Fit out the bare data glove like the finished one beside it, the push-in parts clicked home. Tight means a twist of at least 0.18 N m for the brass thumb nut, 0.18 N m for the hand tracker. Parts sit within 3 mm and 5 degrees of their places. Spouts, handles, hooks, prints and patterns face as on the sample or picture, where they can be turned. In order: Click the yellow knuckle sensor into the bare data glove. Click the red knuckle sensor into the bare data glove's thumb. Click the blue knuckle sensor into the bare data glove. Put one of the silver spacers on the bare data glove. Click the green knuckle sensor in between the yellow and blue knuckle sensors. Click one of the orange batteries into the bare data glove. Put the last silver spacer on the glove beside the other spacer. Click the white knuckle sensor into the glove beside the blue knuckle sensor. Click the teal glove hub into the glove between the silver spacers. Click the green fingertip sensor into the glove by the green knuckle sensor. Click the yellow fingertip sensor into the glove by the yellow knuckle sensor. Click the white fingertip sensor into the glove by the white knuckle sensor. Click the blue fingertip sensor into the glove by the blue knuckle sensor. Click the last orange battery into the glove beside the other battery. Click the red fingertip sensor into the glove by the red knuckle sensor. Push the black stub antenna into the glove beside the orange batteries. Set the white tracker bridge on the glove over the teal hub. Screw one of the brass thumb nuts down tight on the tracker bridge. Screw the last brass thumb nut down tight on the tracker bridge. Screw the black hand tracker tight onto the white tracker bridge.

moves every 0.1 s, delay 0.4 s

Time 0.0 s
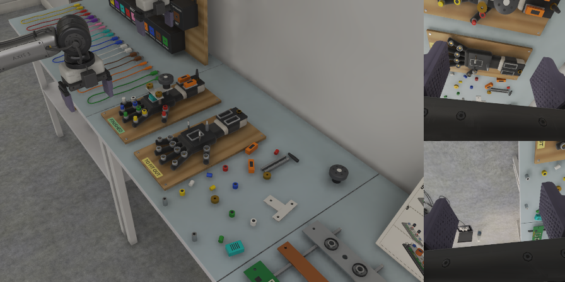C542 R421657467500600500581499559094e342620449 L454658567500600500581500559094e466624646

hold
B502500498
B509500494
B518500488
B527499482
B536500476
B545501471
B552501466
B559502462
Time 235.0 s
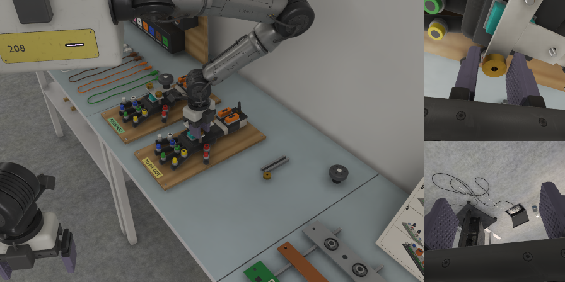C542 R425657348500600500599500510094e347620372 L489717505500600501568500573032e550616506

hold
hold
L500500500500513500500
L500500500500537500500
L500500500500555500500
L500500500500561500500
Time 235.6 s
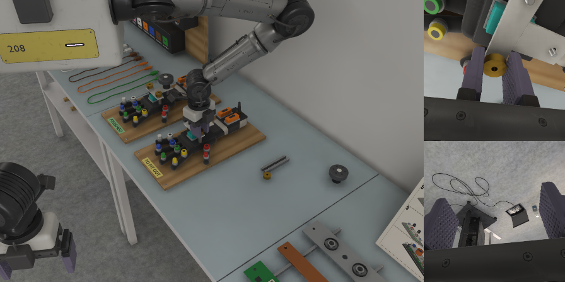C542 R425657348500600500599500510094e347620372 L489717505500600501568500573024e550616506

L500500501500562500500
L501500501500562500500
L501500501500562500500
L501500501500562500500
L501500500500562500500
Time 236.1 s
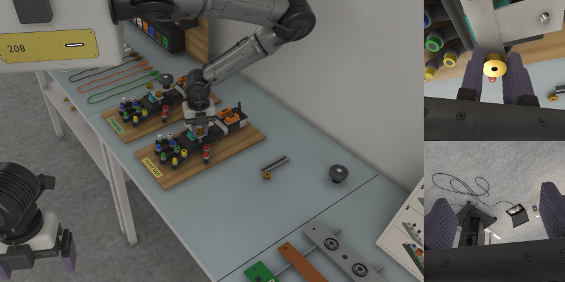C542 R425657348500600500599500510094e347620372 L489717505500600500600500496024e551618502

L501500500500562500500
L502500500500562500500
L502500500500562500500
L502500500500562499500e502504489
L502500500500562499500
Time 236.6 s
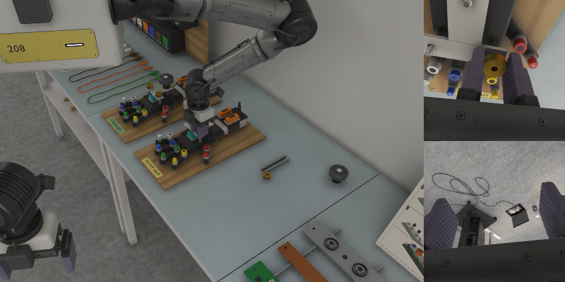C542 R425657348500600500599500510094e347620372 L489717505500600500542500409024e552619498

L502500499500562500500
L502500499500562500500
L501500499500562499500
L501500499499562499500
L501500499500562500500
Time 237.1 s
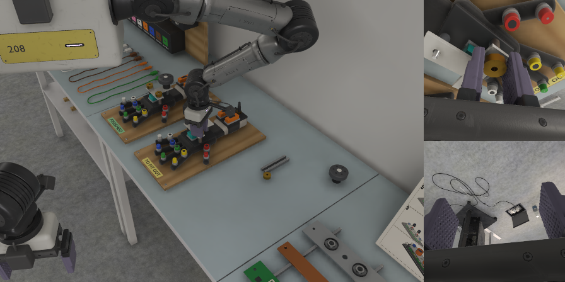C542 R425657348500600500599500510094e347620372 L489717505500600500439500421024e553621494

L501500499500562500500
L501500499500563500500
L501500499500562500500
L500500499500562500500
L500500499500562500500
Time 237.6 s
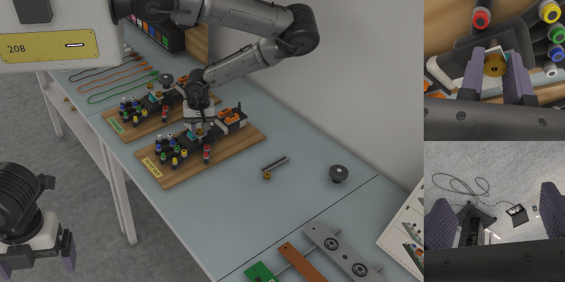C542 R425657348500600500599500510094e347620372 L489717505500600500401500517024e553622490

L500500499500549500500
L500500499500526500500
hold
hold
hold
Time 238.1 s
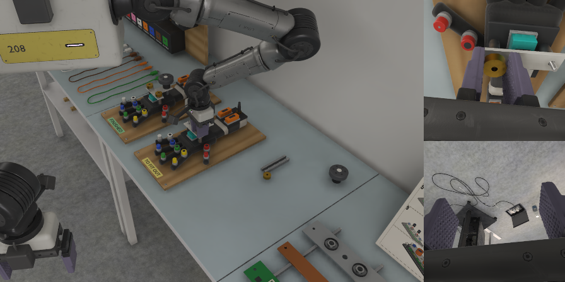C542 R425657348500600500599500510094e347620372 L489717505500600500465500594024e553623487

L500500499500500500510
L500500499500500500508
hold
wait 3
L500500501500487500500
L500500501500463500500
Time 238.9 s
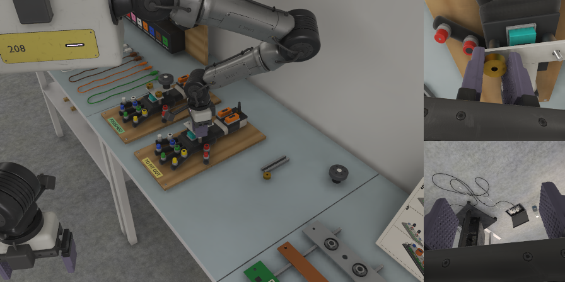C542 R425657348500600500599500510094e347620372 L489717505500600500471500596030e553623486

L500500501500445500500e499499504
L500500501500439500500
L500500499499439500500
L500500500500438500500
L500500501500438500500
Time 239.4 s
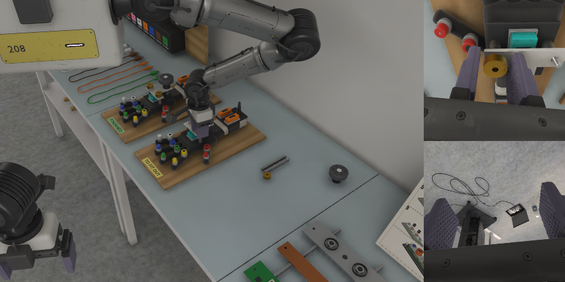C542 R425657348500600500599500510094e347620372 L489717505500600500442500582032e553623488

L500500500500438500500
L500500500500438500500
L500500500500438500500
L500500500500438500500
L500500500499438500500
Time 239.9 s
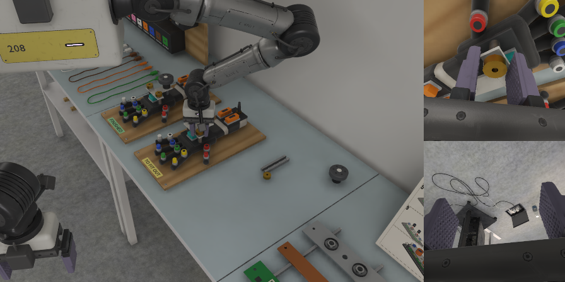C542 R425657348501600500599500510094e347620372 L489717505500600500400500498032e553622491

L500500500499438500500
L500500500500438500500
L500500500500438500500
L500499500500438500500e499498505
L500500500500438500500
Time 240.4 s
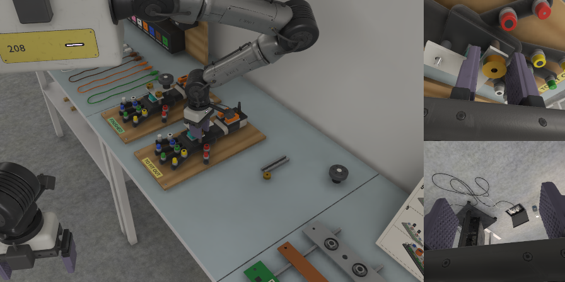C542 R425657348501600500599499510094e347620372 L489717505500600500466500406032e552620496

L500500500500438500500
L500500500500438500500
L500500500500438500500
L500500500500438500500
L500500500500438500500
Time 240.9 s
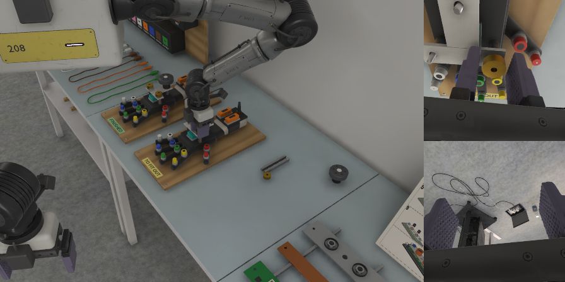C542 R425657348500600500599500510094e347620372 L489717505501600500559500419032e552619498

L500500501499438500500
L500500500499438500500e498497508
L500500500500452500500
L500500499500475500500
hold
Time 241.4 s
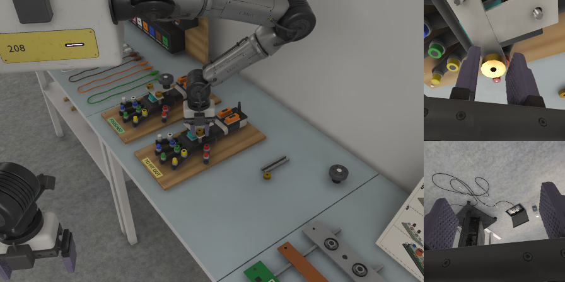C542 R425657348501600500599499510094e347620372 L489717505500600501596500526032e551617505

hold
L500500500500500500500
hold
hold
L500500500500500500468
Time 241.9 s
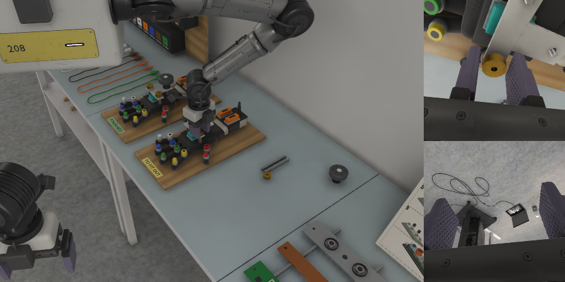C542 R425657348500600500599500510094e347620372 L489717505500600500568500573032e550616506

hold
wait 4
L500500501500513500500
L500500501500536500500
L500500501500555500500
L500500501500561500500
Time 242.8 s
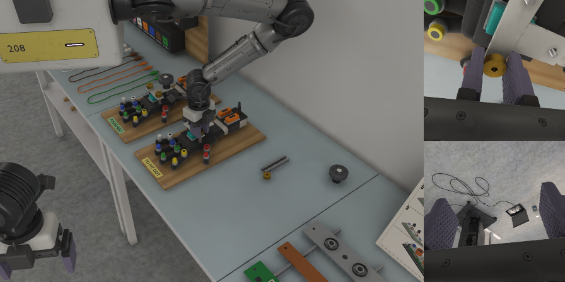C542 R425657348500600500599500510094e347620372 L489717505500600500568500573024e550616506

L501500501500562500500
L501500501500562500500
L501500501500562500500
L501500501500562500500
L501500501500562500500
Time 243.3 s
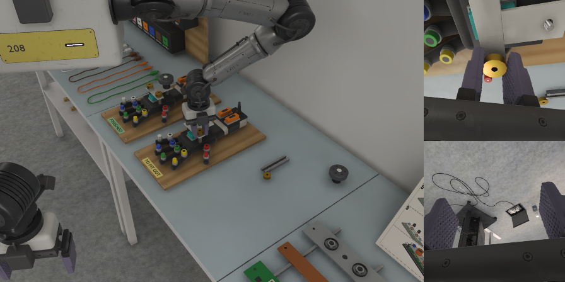C542 R425657348500600500599500510094e347620372 L489717505500600500600500507024e551618502

L501500501500562500500
L501500500500562500500
L501500500500562499500
L501500500500562499500
L501500500500562500500e502503489
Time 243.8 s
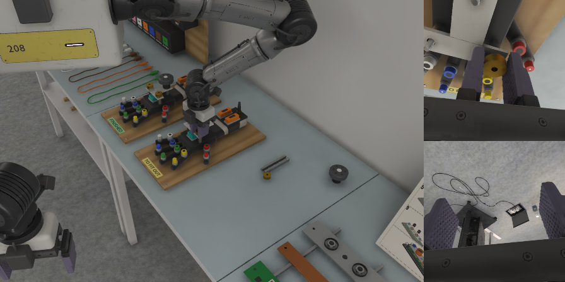C542 R425657348500600500599500510094e347620372 L489717505500600500552500415024e552619498

L501500500500562500500
L501500500500562500500
L501500500500562499500
L501500499500562499500
L501500499500562500500
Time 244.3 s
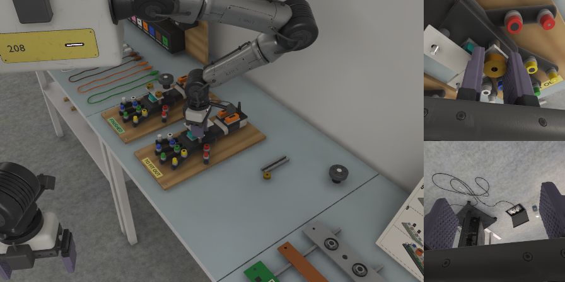C542 R425657348500600500599500510094e347620372 L489717505500600500448500414024e553621494

L501500499500562500500
L501500499500562500500
L501500499500562500500
L500500499500562500500
L500500499500562500500
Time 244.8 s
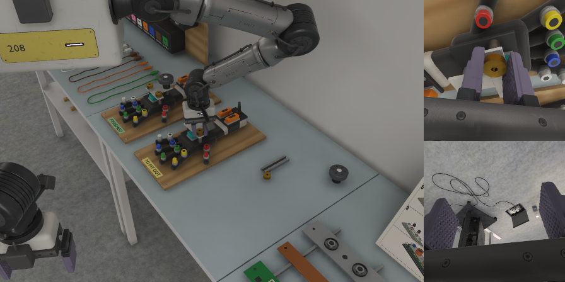C542 R425657348500600500599500510094e347620372 L489717505500600500400500506024e553622490

L500500500500549500500
L500500500500526500500
L500500500500508500500
hold
hold
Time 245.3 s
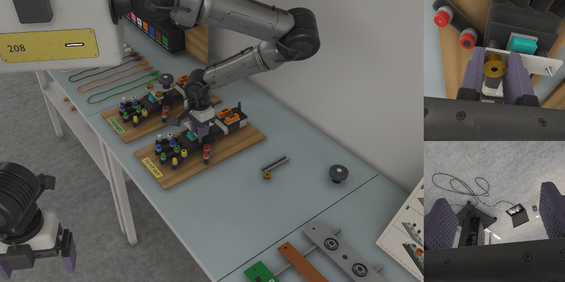C542 R425657348500600500599500510094e347620372 L489717505500600500450500586024e553623487

L500500500500500500510
L500500500500500500508
hold
hold
L500500500500487500500
L500500500500463500500
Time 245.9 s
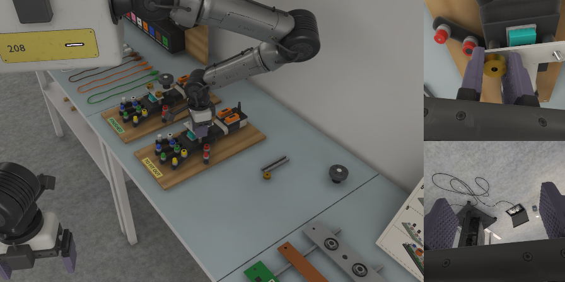C542 R425657348500600500599500510094e347620372 L489717505500600500471500596024e553623486

L500500500500445500500
L500500500500439500500e499499506
L500500500500438500500
L500500500500438500500
L500499500500438500500
